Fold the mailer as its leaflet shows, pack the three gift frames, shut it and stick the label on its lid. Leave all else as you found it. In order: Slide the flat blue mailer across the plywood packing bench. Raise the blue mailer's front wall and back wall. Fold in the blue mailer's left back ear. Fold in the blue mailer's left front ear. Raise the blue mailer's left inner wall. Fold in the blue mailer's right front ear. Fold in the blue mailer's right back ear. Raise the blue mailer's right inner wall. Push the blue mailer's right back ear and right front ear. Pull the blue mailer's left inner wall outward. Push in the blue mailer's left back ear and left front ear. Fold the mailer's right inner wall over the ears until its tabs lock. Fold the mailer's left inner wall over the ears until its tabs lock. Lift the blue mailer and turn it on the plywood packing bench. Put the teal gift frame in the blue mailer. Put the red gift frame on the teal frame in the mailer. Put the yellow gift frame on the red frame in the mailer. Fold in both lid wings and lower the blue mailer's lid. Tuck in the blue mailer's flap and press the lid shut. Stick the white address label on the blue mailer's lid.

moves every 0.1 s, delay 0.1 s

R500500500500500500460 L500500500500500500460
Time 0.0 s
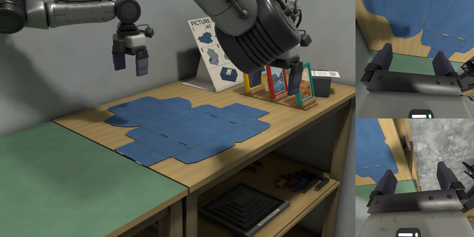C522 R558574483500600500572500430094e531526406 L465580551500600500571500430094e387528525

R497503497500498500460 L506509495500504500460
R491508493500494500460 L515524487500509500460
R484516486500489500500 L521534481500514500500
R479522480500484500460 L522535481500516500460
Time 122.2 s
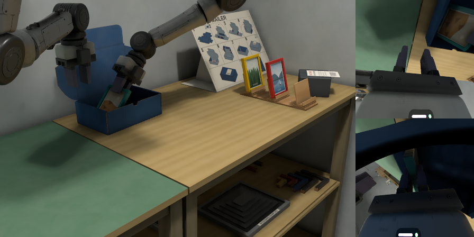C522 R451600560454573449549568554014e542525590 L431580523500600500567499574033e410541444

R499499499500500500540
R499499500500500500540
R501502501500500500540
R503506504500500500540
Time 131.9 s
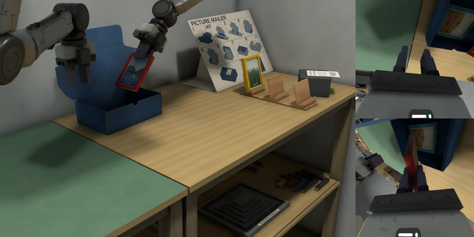C522 R466578575454573449549568554014e554502607 L431580523500600500567500574033e410541444

R489503489
hold
hold
hold
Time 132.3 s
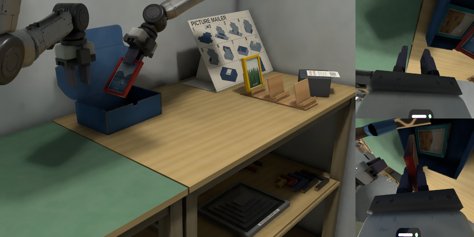C522 R461580571454573449549568554014e552504607 L431580523500600500567499574033e410541444

R490513490
R480526479
R475533473e469526487
R479533478e471523487
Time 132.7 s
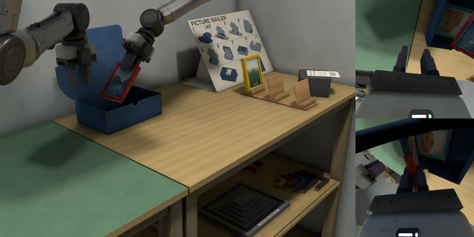C522 R457585567454573449549568554014e547509604 L431580523501600500567499574033e410541444

R487525488
R495515494
R499508499
R499504499500500500540
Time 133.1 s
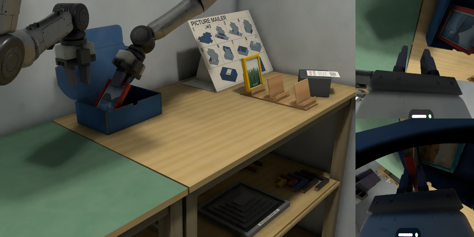C522 R451596560455573449549568554014e538517600 L431580523500600500567499574033e410541444

R499501499500500500540
R499500499500500500540
R500500500500500500540
R501501501500500500540
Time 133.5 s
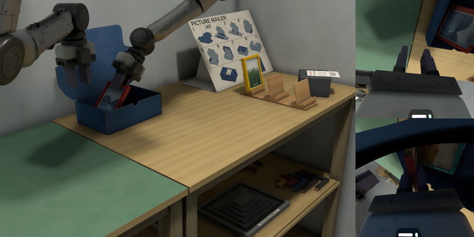C522 R451597560455573449549568554016e537517599 L431580523501600500567499574033e410541444

R503505503500500500540
R505509505500500500540
R505512506500500500540
R505513506500500500540
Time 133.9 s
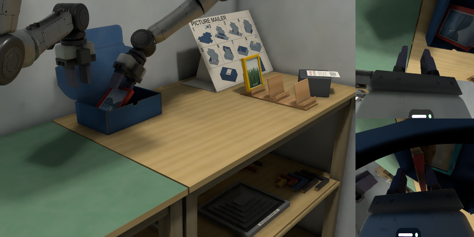C522 R452599561455573449549568554048e538518599 L431580523501600500567499574033e410541444

R504513504500500500538
R503512503
R501510501
R499509499
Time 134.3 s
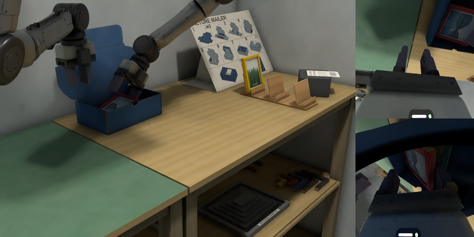C522 R454604563455573449549568554084e538520596 L431580523501600500567499574033e410541444

R499508499
R500506501
R501504502503500497500
R502503503506500495500
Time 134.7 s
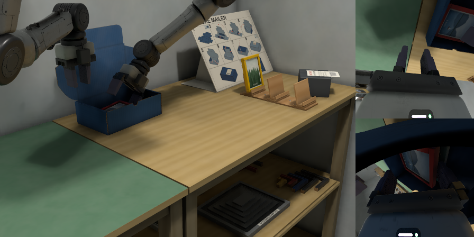C522 R453608563455573449549568554094e537522594 L431580523500600500567499574033e410541444

R501503503508500494500e489490511
R503504502508500493500
R502503502508500492500
R502503502507500493500
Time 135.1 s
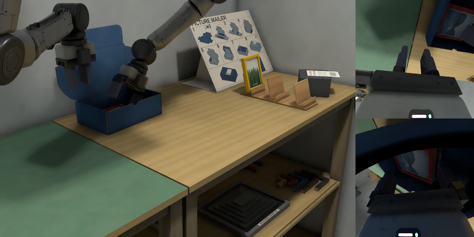C522 R454609564461582457554558561094e533519598 L431580523500600500567499574033e410541444

R501502501505500496500
hold
R500500500
hold
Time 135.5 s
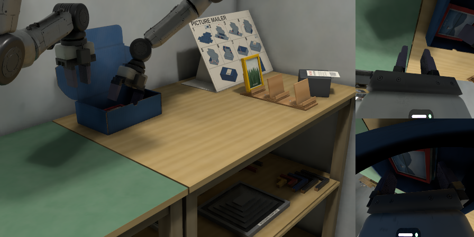C522 R455610564467587463558550565094e531519598 L431580523500600500567499574033e410541444

R500498500500500500460
R501489501500497500460
R503477503501493500460
R510466510502488500500
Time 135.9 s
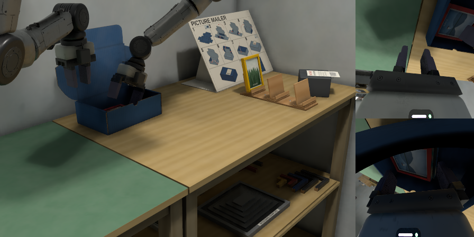C522 R455607565468587462556550566091e532518599 L431580523501600500567499574033e410541444

R519459517503484500460e515467525
R528461523503483500463e520464525
R535467524503483500500e526466520
R542476523503483500500e531470514
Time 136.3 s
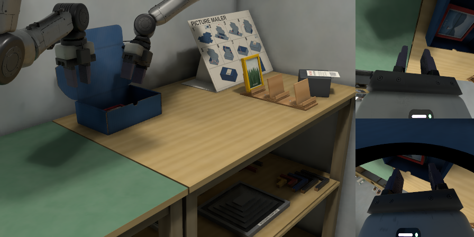C522 R464591572476589460540546579055e538506608 L431580523501600500567499574033e410541444

R547481522503482500500e533471510
R550486522503482500500e534473506
R552489521503483500500e534474503
R553490521503483500500
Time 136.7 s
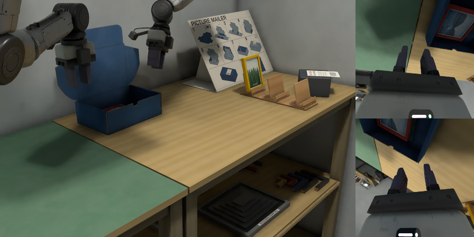C522 R487583582487591460515542590041e556490613 L431580523501600500567499574033e410541444

R553490521503483500500
R553490522503483500500
R553489521503483499500
R553489521503483499500
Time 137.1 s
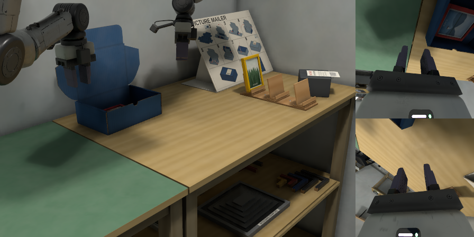C522 R510578591497593462493538592041e571480611 L431580523501600500567499574033e410541444

R553490522503483500500
R553492523503483500500
R551494525504482500500
R548498528504482500500
